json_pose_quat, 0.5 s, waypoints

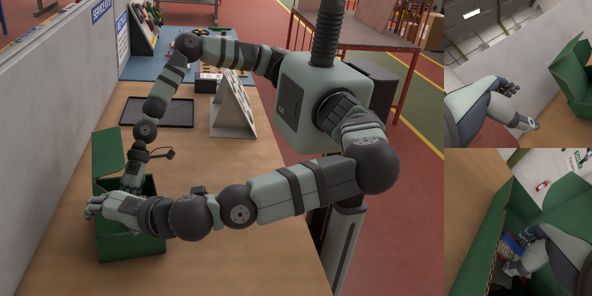R 563 -3 46, 10 1 -100, 42 90 5, 51, tips 13 8 104, 18 72 106, 3 71 105, -11 67 102. L 614 324 260, 26 -48 -84, -77 42 -48, 70, tips 13 2 104, 17 -81 105, 3 -81 105, -10 -81 102. Base. Camera 606 914 747, -26 -83 -49, -96 27 7
{"right": {"position": [0.563, -0.003, 0.046], "rotation": [0.045, 0.218, 0.975, 0.017], "gripper": 0.051, "thumb": [0.013, 0.008, 0.104], "index": [0.018, 0.072, 0.106], "middle": [0.003, 0.071, 0.105], "ring": [-0.011, 0.067, 0.102]}, "left": {"position": [0.614, 0.324, 0.260], "rotation": [0.002, -0.456, 0.843, -0.284], "gripper": 0.070, "thumb": [0.013, 0.002, 0.104], "index": [0.017, -0.081, 0.105], "middle": [0.003, -0.081, 0.105], "ring": [-0.010, -0.081, 0.102]}, "base": [0.000, 0.000, 0.000]}

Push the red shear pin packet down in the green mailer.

{"right": {"gripper": 0.055, "thumb": [0.013, 0.005, 0.104], "index": [0.018, 0.074, 0.106], "middle": [0.003, 0.073, 0.106], "ring": [-0.011, 0.070, 0.102]}, "left": {"position": [0.614, 0.325, 0.259], "rotation": [0.005, -0.458, 0.842, -0.284], "middle": [0.003, -0.080, 0.105], "ring": [-0.010, -0.082, 0.102]}, "base": [0.000, -0.001, 0.000]}
